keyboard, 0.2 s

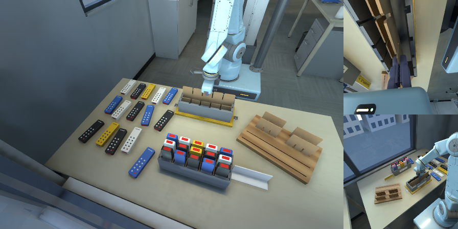R 149 500 574, 0 100 0, 33 0 94, 2. Base. Camera 624, -4 75 66, 100 5 0

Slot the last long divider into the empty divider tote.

> f25 x2
